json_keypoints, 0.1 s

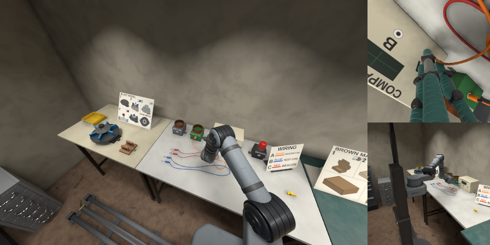R 720 208 59, 83 -6 -56, -56 4 -83, 23. Base. Camera 19 200 842, 71 29 -64, 37 -93 0
{"arm": {"points": [620.9, 215.7, 126.5, 732.1, 207.4, 77.2, 707.8, 209.0, 41.3]}, "base": [0.0, 0.0, 0.000]}

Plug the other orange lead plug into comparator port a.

{"arm": {"points": [616.4, 215.9, 127.4, 727.5, 207.4, 77.9, 703.2, 209.1, 42.0]}}
